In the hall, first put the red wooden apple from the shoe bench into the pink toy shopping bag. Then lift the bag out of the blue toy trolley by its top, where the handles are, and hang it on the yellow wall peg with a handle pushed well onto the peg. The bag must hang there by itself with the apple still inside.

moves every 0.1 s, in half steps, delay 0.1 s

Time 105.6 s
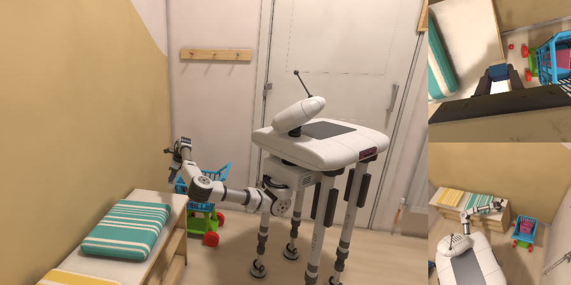C520 R448668565467594507520500598033e489628474

R607498529502500505500
R606506531503500507500
R596530529501500508500
R586552525502500510500e493504529
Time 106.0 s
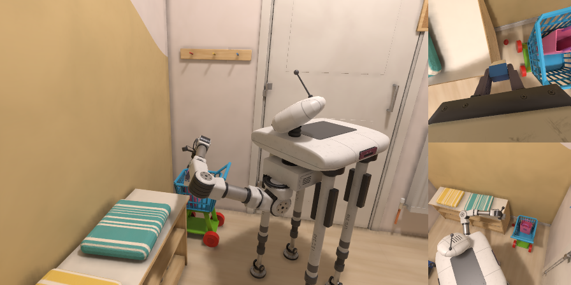C520 R467667569463593508520500598033e490624475

R562578521502500510500e488520527
R540596515502500510500e485530524
R519608509502500510500e484536523
R507610506502500510500e483542521
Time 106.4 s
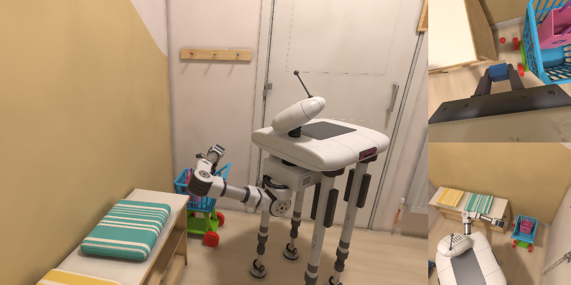C520 R483680574456590509520500598033e488627481

R500612504502500510500
R498612505502500510500
R496610506502500510500
R494610505502500510500
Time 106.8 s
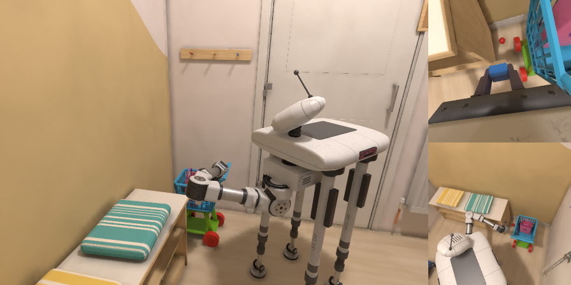C520 R484705576449586510520500598033e485636485

R490610507502500510500
R488610508501500508500
R486610508501500508500
R484610509501500508500
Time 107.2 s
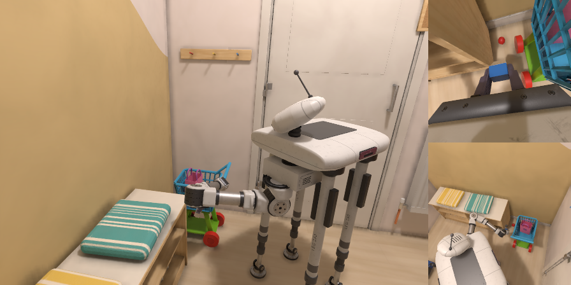C520 R483728577444582511520500598033e482649491

R483610510501500508500e499564527
R482608508501500508500e502560530
R480608509501500508500e506566528
R476606511503500507500e510570528
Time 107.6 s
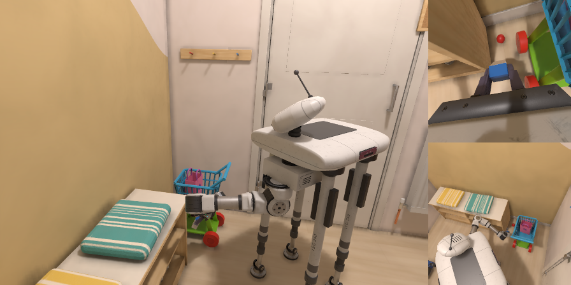C520 R479751579439579512520500598033e482663498

R465600514502500510500e511564526
R454592514503502512500e514560527
R441580515504500514500e515554524
R429564519504500514500e515546524
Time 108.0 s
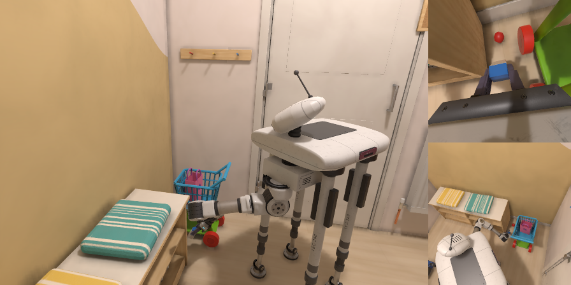C520 R473772581434574513520500598033e485677504

R419550521503500516500e515540524
R415540521503500516500e513526529
R416530518505500515500e511508543
R423520519504500514500e510496551
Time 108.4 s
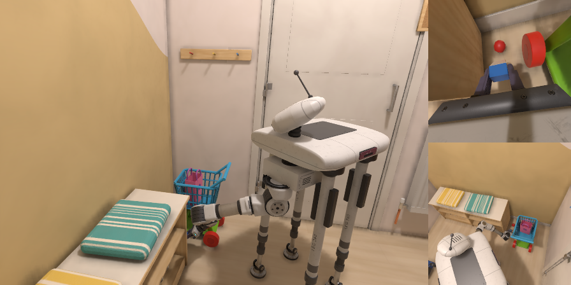C520 R457784585426566515520501598033e488685509

R438512517503500512500e509496544
R456508513501500508500e508500533
R475504507e504500518
R490502502501500502500e501500508
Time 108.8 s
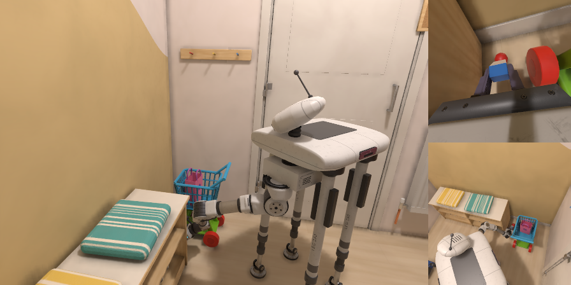C520 R444788588421560516521500598033e490685518

R498502501
hold
hold
hold
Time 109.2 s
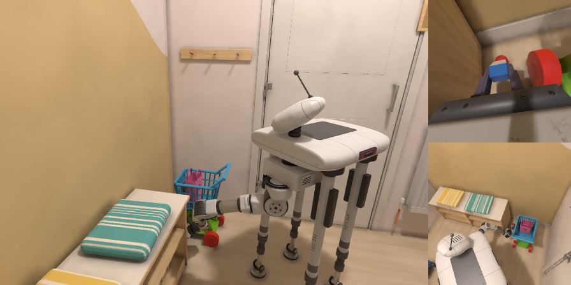C520 R442788589421559517521500598033e490685519

R479500503501500502500
R458500508502500505500e507504515
R438500513501500508500e511510524
R428500515501500508500e515516528
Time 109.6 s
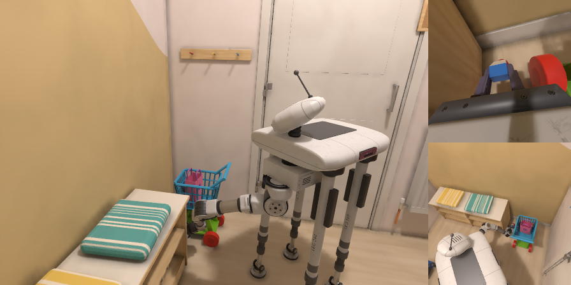C520 R437789590420557517521500598033e490686520

R421504515501500508500e520524530
R428506515501500508500
R449518510501500502500
R474528505500500496500
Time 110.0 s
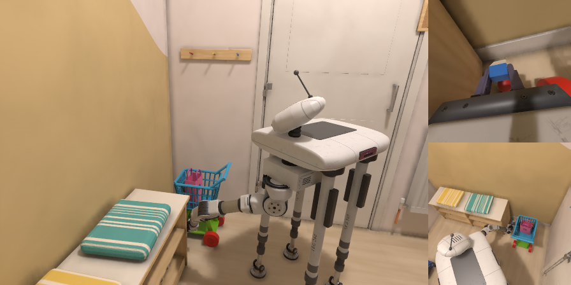C520 R422790593417552517520500598033e494690527

R496534502499500492500
R512534497499500492500
R522524495499500492500
R526516495499500492500
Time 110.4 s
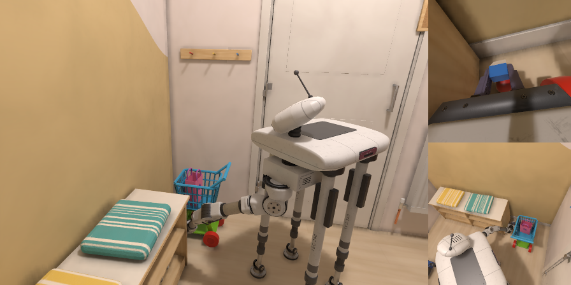C520 R421796593419557517520500598033e498696529

R529512496499500492500
R528510494498500495500
R530510493498500495500
R531508495499500494500
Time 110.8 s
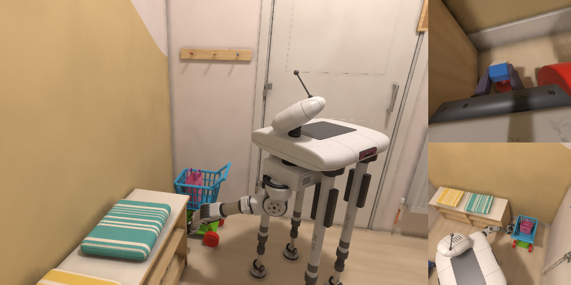C520 R427799592422561516520500598033e497695527

R532506494499500494500
R533504492499500494500
R536502493499500492500e488482492
R534502493499500492500
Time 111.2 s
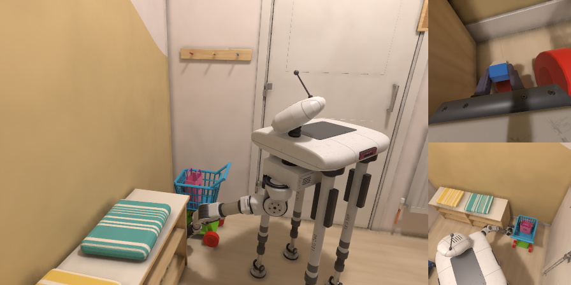C520 R434800590425564516520500598033e495693525

R534502493498500495500
R533502492498500495500
R528500494499500494500
R522500495
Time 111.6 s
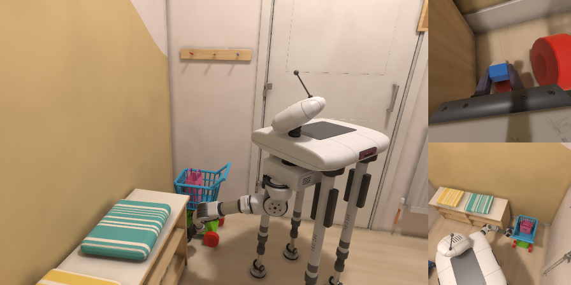C520 R440800589428567515521500598033e493691523

R516500497499500498500
R512500497499500498500
hold
R502502499
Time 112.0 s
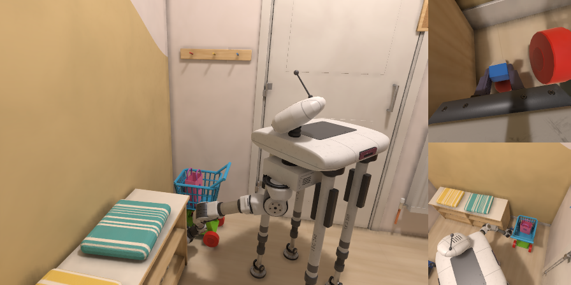C520 R444800588429569515520500598033e492690521

hold
R501500502
hold
R500496500
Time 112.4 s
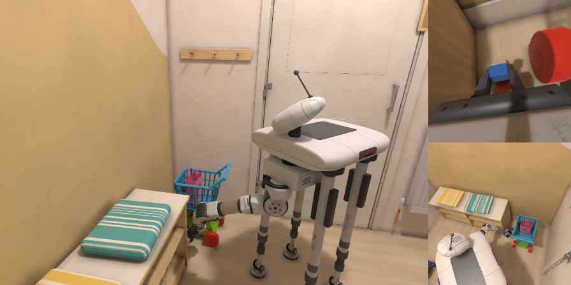C520 R444800588429569515520500598033e492690521

R498480501501500508500
R500460500502500514500e492480501
R513442499504500518500
R531432495503500516500
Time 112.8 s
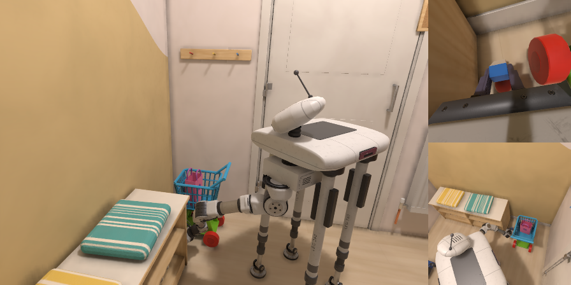C520 R444795588425564516521500598033e491688521

R560438488500500504500
R586446481498500490500e479448477
R601452477495500480500e479442479
R601452477494500476500
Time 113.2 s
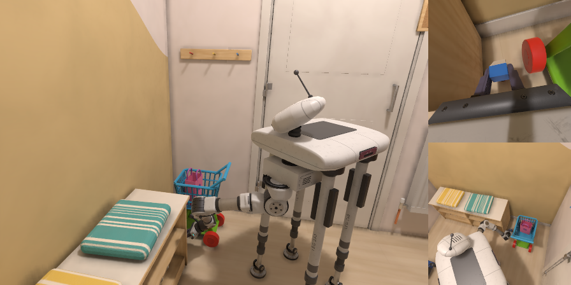C520 R458782585425565516521500598033e487679517

R590440477495500478500
R574422480495498480500e485436472
R552404483497498484500e488424473
R534394487497500488500e490414472
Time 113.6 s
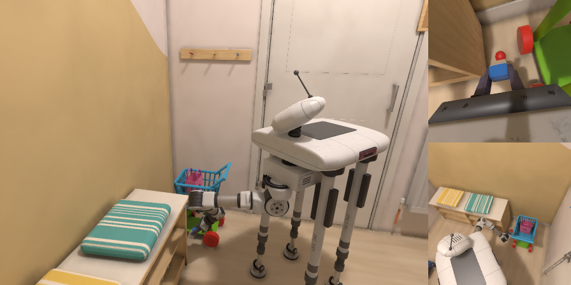C520 R476768581435575514521500598033e484667511

R523388488499500492500
R520388491499500492500e500410471
R518388492498500490500
R518386492496500491500
